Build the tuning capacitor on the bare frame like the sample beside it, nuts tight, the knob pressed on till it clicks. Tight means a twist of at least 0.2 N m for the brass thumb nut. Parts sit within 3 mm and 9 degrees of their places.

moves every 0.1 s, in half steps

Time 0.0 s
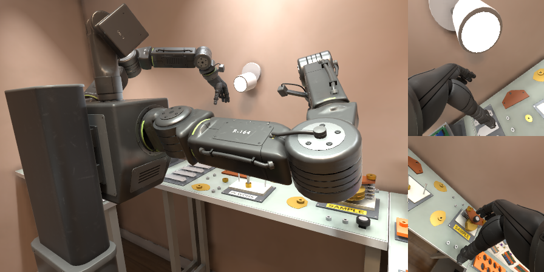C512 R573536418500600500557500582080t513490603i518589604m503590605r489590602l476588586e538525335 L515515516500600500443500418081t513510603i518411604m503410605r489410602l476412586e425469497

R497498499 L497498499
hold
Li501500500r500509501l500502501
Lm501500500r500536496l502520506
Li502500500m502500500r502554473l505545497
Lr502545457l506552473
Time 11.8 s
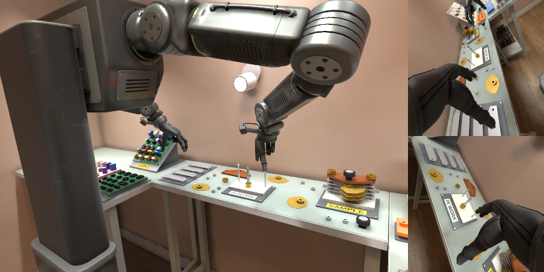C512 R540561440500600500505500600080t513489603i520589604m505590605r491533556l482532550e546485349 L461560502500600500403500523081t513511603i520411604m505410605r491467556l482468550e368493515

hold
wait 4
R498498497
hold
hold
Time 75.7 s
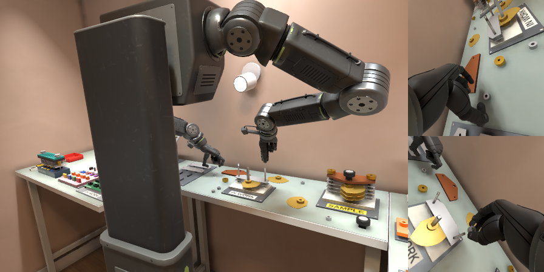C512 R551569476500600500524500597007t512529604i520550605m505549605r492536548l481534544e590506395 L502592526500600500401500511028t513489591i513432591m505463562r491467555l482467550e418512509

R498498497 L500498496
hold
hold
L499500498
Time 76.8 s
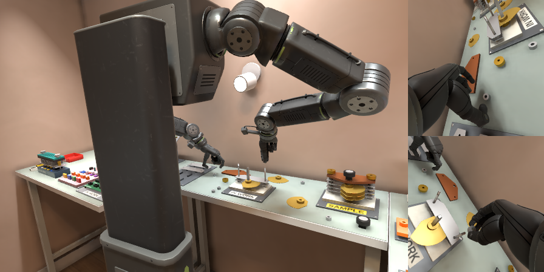C512 R551570476500600500524500597007t512530604i520550605m505549605r492536548l481534544e590506395 L502592526500600500401500511036t514493597i513425600m505463572r491467555l482467550e418512509

Lt499517507i505487505m500450533
Lt502511502i505497502m501456516
Lt501505500i504501501m501476503
Lt500502500i502499500m501491500
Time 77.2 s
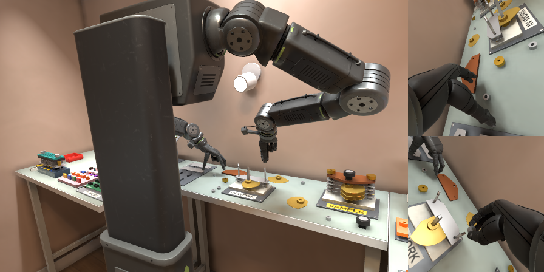C512 R551570476500600500524500597007t512530604i520550605m505549605r492536548l481534544e590506395 L502592526500600500401500511081t514510604i519412605m505414605r491467555l482467550e418512509

hold
R499504498 L499500498t499494501i500507501m500506500
R498512497 L502502499t499488501i500511501m500511500
R498520497 Lt499485501i500512501m500511500
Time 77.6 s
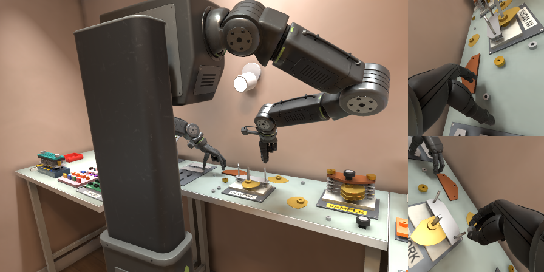C512 R551570476500600500524500597007t512530604i520550605m505549605r492536548l481534544e590506395 L502592526500600500401500511075t513505604i519418606m505417606r491467555l482467550e418512509

R498522497 Lt500488500i500510500m500511500
R499522498 Lt500489500i500510500m500511500
R499522498 Lt500487500i500510500m500512500
R499528498 Lt500487500i500510500m500512500
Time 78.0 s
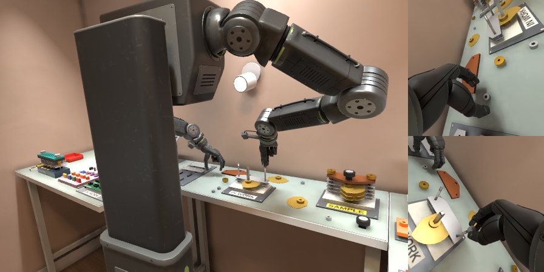C512 R551574476500600500524500597007t512530604i520550605m505549605r492536548l481534544e589508395 L503592526500600500401500511046t513490605i519431606m505431606r491467555l482467550e419512509

R499540498 Lt500494500i500507500
R499550498 Lt500496499i500502499m500503499r500499499
R499552498 Lt500501500i500503500m500502500r500499500
R499548498 Lt500501500i500502500m500501500
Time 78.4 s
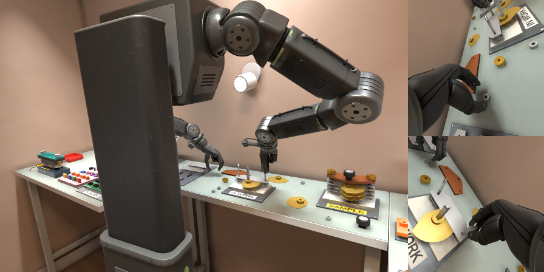C512 R551582476500600500524500597007t512530604i520550605m505549605r492536548l481534544e587511395 L503592526500600500401500511032t513482604i519437605m505438605r491466555l482467550e419512509

R499542498 Lt500496499i500504499m500504499
R498534497 Lt500499500i500503500m500502500
R499524498 Lt500498500i500502500
R499514498t502506498i499496498 Lt500495500i500503500m500502500r500500499l500500499
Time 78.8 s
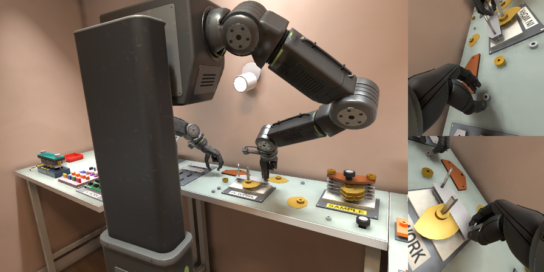C512 R551588475500600500524500597007t512530604i520550605m505549605r492536548l481534544e585514395 L503592526500600500401500511028t513481604i519441605m505441605r491466555l482467550e419512509

Lt500500501i500501500m500501500r500501500l501500500
L499504498t500500501
L499512498t500502500i500499500m500499500r500500501l500500501
L499520498
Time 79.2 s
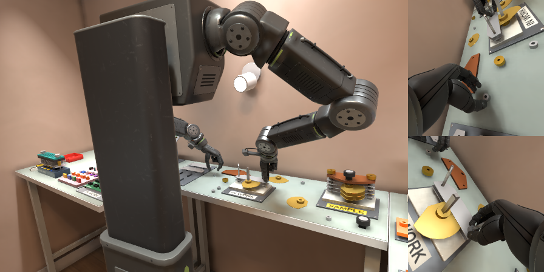C512 R551589475500600500524500597007t513530604i520550604m505549605r492536548l481534544e584514395 L503593526500600500401500511026t513480605i519442605m505442605r491467555l482467550e419513509

L499526498
Rt500506498 L499524498
L497522499
Rt500507498r499500499 L499516498t500494500i500505500m500505500
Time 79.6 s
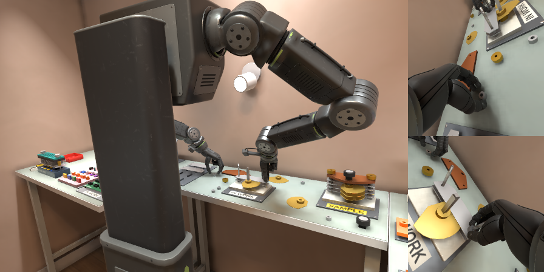C512 R551589475500600500524500597007t513530604i520550604m505549605r492536548l481534544e584514395 L503597526500600500401500511026t513480604i519442605m505441605r491466556l482467550e421515508

L498512497t500489500i500511500m500511500
Rl501501499 L499506498t500496500i500501500m500502500r500500499l501500499
Rm500497499 Li500501500m500501500r501500500l501500500
Lt500497500i500504500m500504500
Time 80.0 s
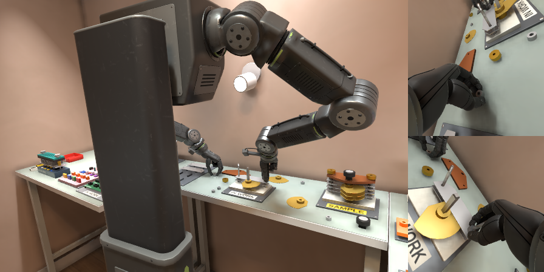C512 R551589475500600500524500597007t512530604i520550604m505549605r491536547l482535543e584514395 L503599526500600500401500511015t513474604i520446605m505446605r492466555l482467550e421516507

Lt500497499i500503499m500503499
Lt501493498i500504499m500504498r500500498l500500499
Lt500501500i500501500m500501500r499500500l500501500
Lt500497500i500503500m500503500r499500500l500500499
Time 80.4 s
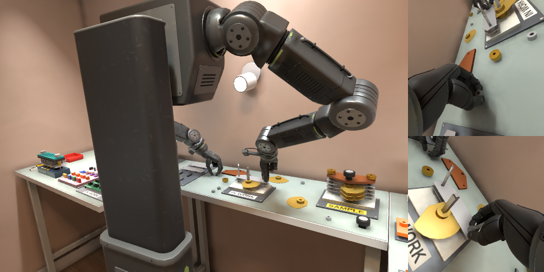C512 R551589475500600500524500597007t512530604i520550604m505549605r491536547l482535543e584514395 L503599526500600500401500511009t513471604i520449605m505450605r492466555l482467550e421516507

Lt500493498i499506499m500505499r500500498l500500498
Lt501489497
Li499505498m500504498l501500498
Rt501505498i499497499m500498499 L499496498r500500498l501500498
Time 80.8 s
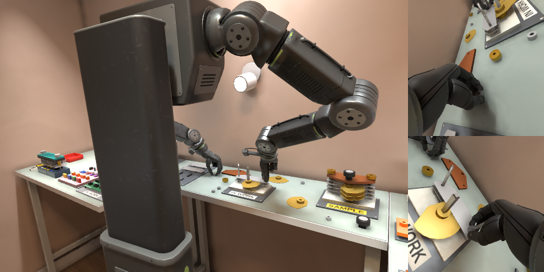C512 R551589475500600500524500597007t512530604i520550604m505549605r491536547l482535543e584514395 L503599526500600500401500511007t513471604i520451605m505451605r492466553l482467548e421516507

R499496498t500502500i500499500m500499500 L498484497m500505498r500500498
R499492498t500499500i500501500m500501500 L500466496r500500498l500500498
R499480498t500499500i500501500m500502500e509488504 L506442487
R499462498t500498500i500502500m500502500e514480503 L516422473r500500498l500500498
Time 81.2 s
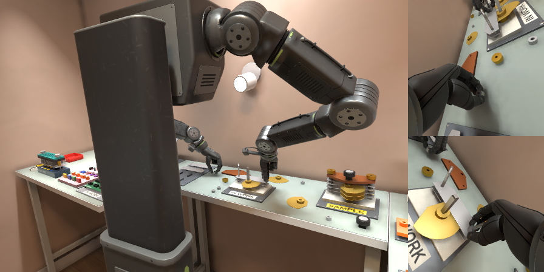C512 R551588475500600500524500597010t512528604i520551605m505550605r491536547l482535543e585514395 L503595526500600500401500511007t513471604i520451605m506451605r492466551l483467546e419514508

R499434498t500498500i500503500m500503500e522470501 L534410453
R499412498500502500500t500494500i500506500m500507500r500500501l500499501e526464496 L551408430
R505410490500512500500t500494500r500499504l500500502 L568416408m499504498r499499498l500499499
R515426479500524500500r500499503l500499503 L579426392
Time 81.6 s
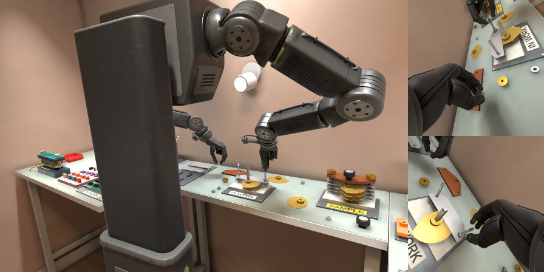C512 R551576475500600500526500597020t512524604i520556605m505556605r491535549l482535544e588508395 L510580516500600500401500511007t513471604i520451605m505451605r492466549l482467544e418510511

R532464461500542500500r500499505l501498503 L584438386
R545500444500558500500t500497500i500502501m501502500r500499504l501498504 L583448387
R553530434500574500500t500493500i500506501m501507500r500499504l500499503 L568462405
R552544432500580500500r500500502l500500502 L550472429
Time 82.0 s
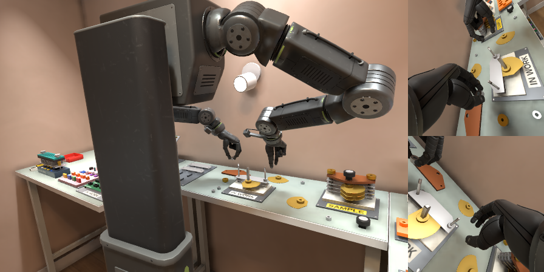C512 R557573468500600500552500585027t512519604i520560606m505559605r491534554l482533548e589507389 L524571498500600500401500511007t513471604i520451605m505451605r491466548l482466544e428514509

R542540446500568500500m500505500r500500502l500500502 L528484459
R527530464501550497500e489514493
R516520476501534497500
R513516483499526498500
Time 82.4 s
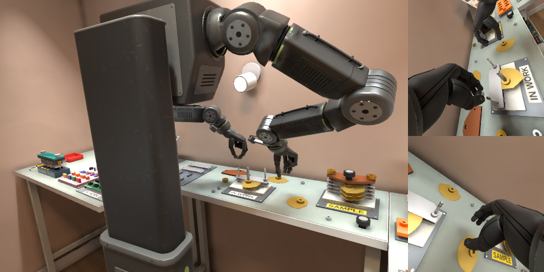C512 R563578460500600500577500564036t512515604i520563606m505564605r491534556l482533550e586509386 L528569493500600500401500511007t513471604i520451605m505451605r491466548l482466544e432515508

R510516482499522498500
R509514485500522500500
R494512501504518502500e454552472
R501512497503520501500e396594428
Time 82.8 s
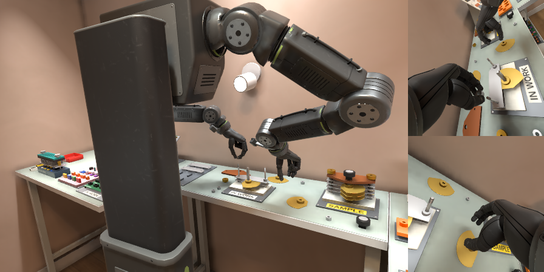C512 R565581459500600501584500554036t512515604i520563606m505564605r491534556l482533550e584512385 L527570493500600500401500511007t513471604i520451605m505451605r491466548l482466544e431515508

R522526472500536500500e329624397
R551546438496558498500e295618402
R559556421495566496500e313588431
R550554426495558496500e360554465
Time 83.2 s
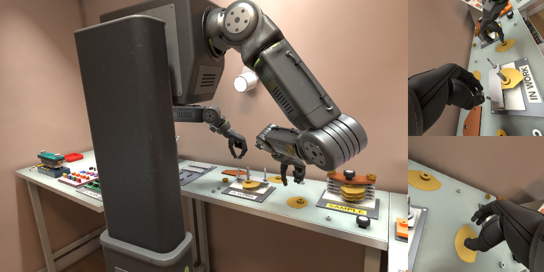C512 R570586454499600501595501531036t512515604i520564606m505564605r491534556l482533550e557531371 L527569493500600500401500511007t513471604i520451605m505451605r491466548l482466544e431515508

R531538452498538497500e416530486
R516520476e457514496
hold
R501500497
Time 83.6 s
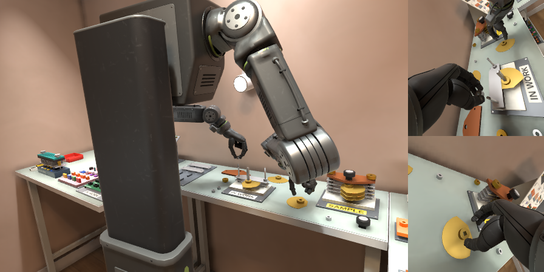C512 R574591447500600500599500515036t512515604i520564606m505564605r491534556l482533550e546534368 L527570493500600500401500511007t513471604i520451605m505451605r491466548l482466544e432515508

hold
hold
R497510499 L496508498t500489496i499506498r500499499l500499499
R497520499e481508507 L495516496t500488496m500505498
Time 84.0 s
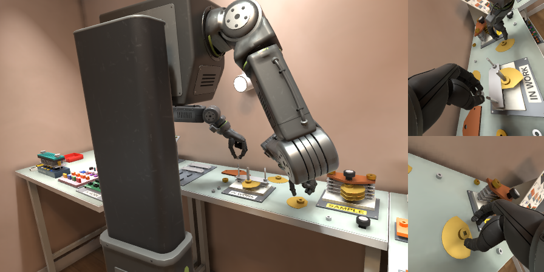C512 R574592447500600500599500515036t512515604i520564606m505564605r491534556l482533550e546534368 L527570493500600500401500511007t512470604i520451605m505451605r491465548l482466543e432515508

R497526499e472512508 L495522496t500487496
R497526499e468512508 L496524498t501488496r500499499
R494524499e472512508 L497522499
R497520499t501503500i500496500m500497500e474510507 L497524499
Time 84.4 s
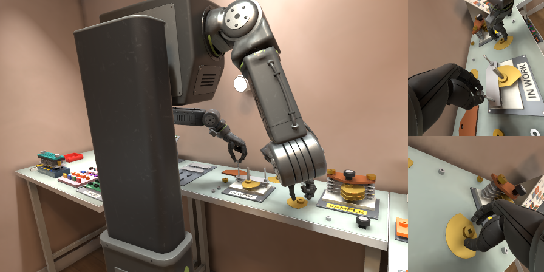C512 R574597448500600500599500515036t512515604i520563606m505564605r491534556l482533550e541536370 L527574493500600500401500511006t512470604i520451605m505451605r492464547l482465543e431517507

R497514499t501505500i500494500m500495500 L499534498
R499510498i500493500m500495500 L499546498
Rt500504500i500493500m500495500 L499552498e510512489
Rt500504500i500493500m500495500 L499550498
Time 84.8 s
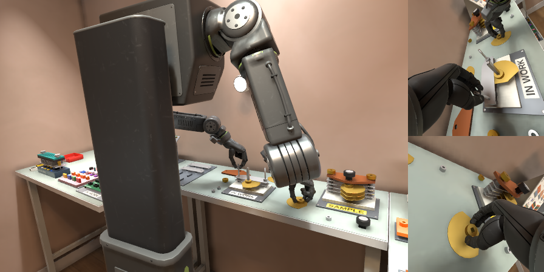C512 R574598447500600500599500515024t513520604i520555606m505558605r491534556l482533550e539537370 L527581493500600500401500511006t512470604i520451605m505451605r492464547l482465543e432519505

Rt500504500i500493500m500495500 L499546498
Rt500504500i499498499m500495500 L497540499
Rt500499500m500495500 L499530498
Ri499499499m500495500 L499518498
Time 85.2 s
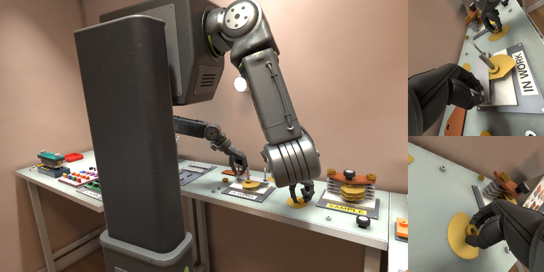C512 R574598447500600500599500515021t513520605i520554605m505553606r491534556l482533550e539537370 L527588493500600500401500511006t512470604i520451605m505451605r492464547l482465543e434521504

Rt500506499i499494499m500498499r500500499
Rt501513497i499492499m500498498r500500497l500500498
Rt501514497l501500498
Rm500497498
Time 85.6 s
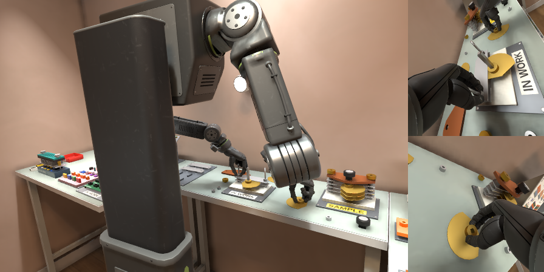C512 R574598447500600500599500515019t512521605i520552606m505553605r491534554l482533549e539537370 L527589493500600500401500511006t512470604i520451605m505451605r492464547l482465543e434521503

Ri499493498r500500498l501501498
Ri499492497r500500498
R497492499500498500500r500500498l500500498e494500499 Lt501494498i499503499m500503499
R497478499500494500500t502513497m499496499r500500498l500500498e483502496 L499496498t500499500i500501500m500501500
R497462499500482500500r500500498e492494484 L499488498t500501500i500499500m500499500
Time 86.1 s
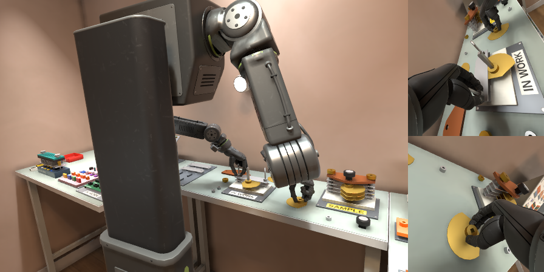C512 R574597447500600500599500516018t512521605i520552606m505553605r491534551l482533546e538537370 L527589493500600500401500511007t512471604i520451605m505451605r492464547l482465543e434521503

R495444503500462500500r500500498l500500498 L497472499t500501500i500498500m500498500
R492434505500440500500i498492498r500501498l500501498 L497448499t500502500i500497500m500497500
R485428510500422500500t502514497r500501498 L499422498t500502500i500497500m500497500
R476430515500410500500t502515496i498490497m500496498 L495414503500498500500t500506500i500493500m500493500r500501503l500501503
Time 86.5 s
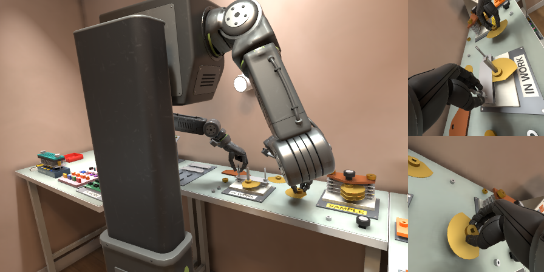C512 R573588448500600500590500543018t512522605i520553606m505553605r492534548l482534544e544532363 L527582493500600500401500511013t512473604i520448605m505448605r492464547l482465543e433519505

R471436521500406500500m500495498r500501499l500501499e614426464 L486424511500494500500t501506500
R465444524500406500500r500501499e619420480 L466452533499484498500r500502506l500502505
R460452527500406500500 L443484559499470498500r500501503l500501503
R457458529501404502500 L420514583496454498500t500504500i500496500m500496500l500500503
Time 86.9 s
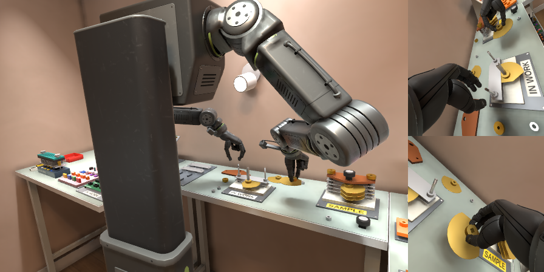C512 R568578452501600500556500583018t512522605i520553606m505553605r492535547l482535543e562520359 L523572497500600500400500503024t513479604i520442605m505442605r492466552l482467547e426516508

R455464530501404502500 L404534600496442498500t500510500i500491500m500491500r500500502l501500501
R455470533501404502500 L395548608495432496500i500491500r500501502l501500501
R456474532501406502500 L393554612495426496500r500500502l501500501
R456478532501406502500 L391556613496422498500r500500502l500500501e428512465
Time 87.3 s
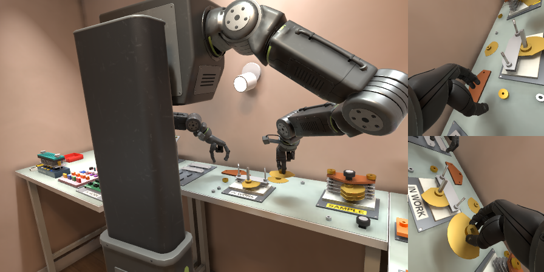C512 R561573458501600500505500600018t512522605i520553606m505553605r492535547l482535543e579509365 L507579514503600497405502468042t512488604i520433605m505433606r492467554l482467549e411517503

R456482532501406502500 L391556613496422498500l500500501e443510465
R456484535500406500500 L393556612496426498500e456510471
R455486538500406500500 L397554607494434499500
R453486539500406500500 L410548594496446500500
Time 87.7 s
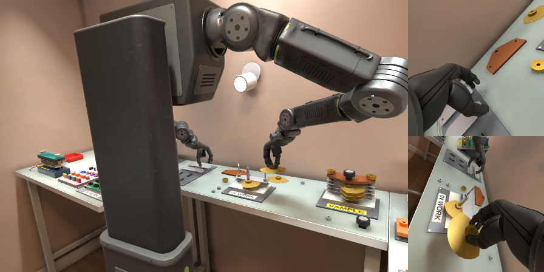C512 R554571463501600500460500592018t512522605i520553606m505553605r492535547l482535543e587504376 L492587530505600496424501435043t512489604i520433605m505433606r492466555l482467550e403518498

R451486538499406503500 L430536572497460499500
R447486540499404503500i498489496m501496499r500501499 L452524549500476500500
R444488542499404503500 L473512524
R440490544501406502500
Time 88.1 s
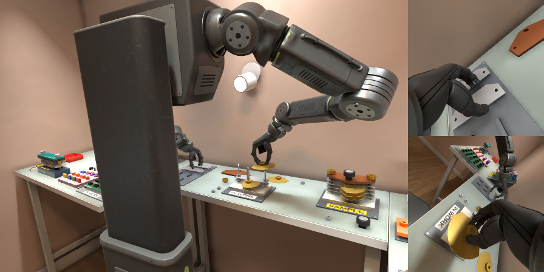C512 R545569470500600500415501553018t512522605i520552606m505553605r492536547l481535543e588509391 L481593543507600495440500420043t512489604i520433605m505433606r492466555l482467550e401519497

R440492547501410502500
R444498542500422500500 L499500498
R455508533500438500500e477514595
R471512521500458500500e486502568
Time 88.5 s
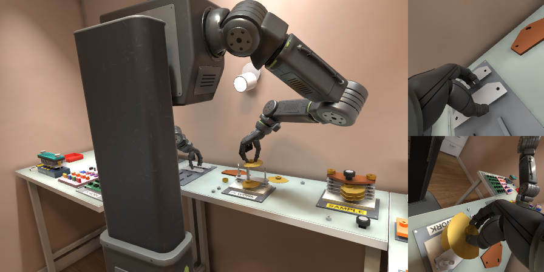C512 R536569477500600500400500509018t512522605i520552606m506553605r492536547l481535543e583514409 L480593543506600495440500420043t512489604i520433605m505433606r492466555l482467550e401519497

hold
hold
hold
hold
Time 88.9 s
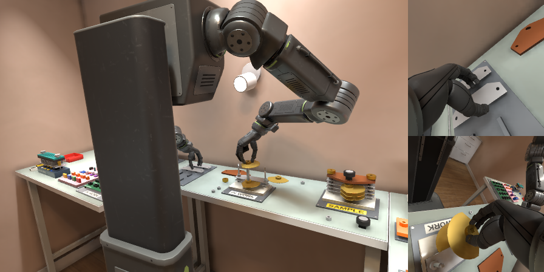C512 R534570478500600500400500499018t512522605i520552606m506553605r492536547l481535543e583514413 L480593543506600496440500420043t512489604i520433605m505433606r492466555l482467550e401519497

R499500498
hold
Lt500503501i499496501m500503498
Lt500509501i497489501m499517490
Lt500516500i495483500m500528473
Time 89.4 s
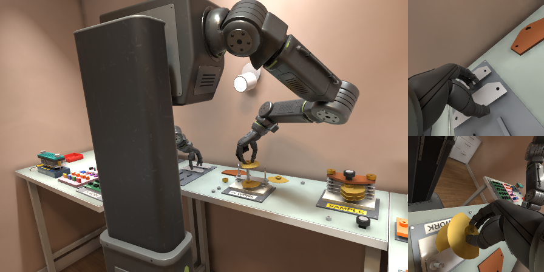C512 R534570479500600500400500500018t512522605i520552606m506553605r492536547l481535543e583514413 L480593543506600496440500420047t512494605i518425606m504444600r492466555l482467550e401519497

Lt500518499i494483498m500525465
Lt500514498i495489497m501514471
hold
Lm500502494
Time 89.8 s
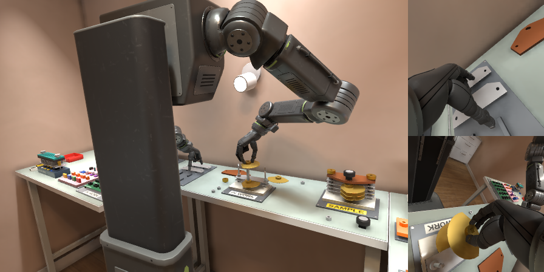C512 R534570478500600500400500500018t512522605i520552606m506553605r492536547l481535543e583514413 L480593543506600496440500420059t512510603i513413605m505464567r492466555l482467550e401519497

Rt503514496i498488496 Lm500500496
hold
R499504498
R497508499e501494509
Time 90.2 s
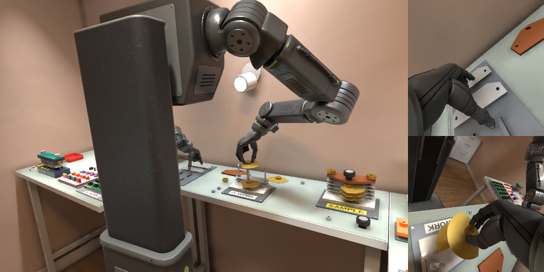C512 R534571478500600500400500500018t513521605i520552606m506552605r492536547l481535543e583514413 L480593543506600496440500420060t512511603i513414605m505464563r492466555l482467550e401519497

R497512499e502492511
R497514499e505490511
R499514498
R499514498
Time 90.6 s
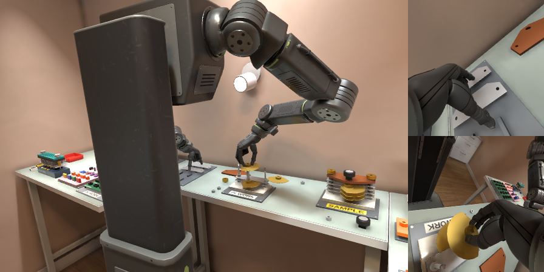C512 R534573479500600500400500500018t513521605i520552606m506552605r492536547l481535543e583513415 L480593543506600495440500420060t512511603i513414605m505464563r492466555l482467550e401519497

R501514497
R499520498
R499534498
R499550498
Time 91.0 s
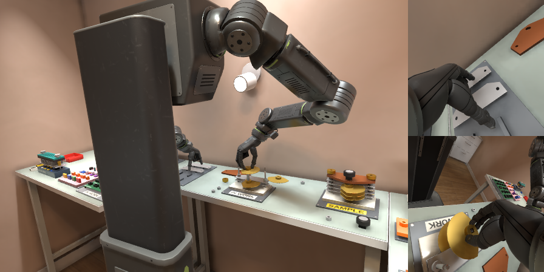C512 R534577479500600500400500500018t513521605i520552606m506552605r492536547l481535543e582514415 L480593543506600496440500420060t512511603i513414605m505464563r492466555l482467550e401519497

R501558497
R501556497
R501542497
R499526498
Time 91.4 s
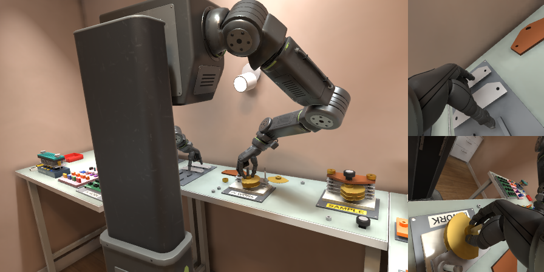C512 R534586479500600500400500500018t513521605i520552606m506553605r492536547l481535543e579517416 L480593543506600496440500420060t512511603i513414605m505464563r492466555l482467550e401519497

hold
hold
R501500497
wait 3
L502500499t500497501i500503501
